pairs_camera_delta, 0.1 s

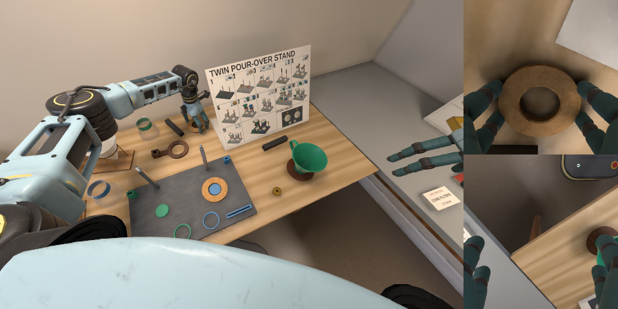R 432 34 350, 0 54 84, -98 -17 11, 112, tips 19 -66 131, 19 66 131, -19 66 131, -19 -66 131. L -156 -139 727, 0 53 85, 72 59 -37, 74, tips 19 44 131, 19 -46 131, -19 -47 131, -19 45 131. Base. Head 12 57. Camera 1335, 0 -54 -84

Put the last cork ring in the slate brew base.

R: position x=+0 y=+0 z=+0 rotation rx=+0.1 ry=+0.1 rz=-0.1 ring ring_x=+0 ring_y=+0 ring_z=+0 | L: position x=-4 y=-11 z=-27 grip=-15 thumb thumb_x=+0 thumb_y=-10 thumb_z=+0 index index_x=+0 index_y=+17 index_z=+0 middle middle_x=+0 middle_y=+18 middle_z=+0 ring ring_x=+0 ring_y=-17 ring_z=+0 | base forward=+0 left=+0 turn_left=+0.0
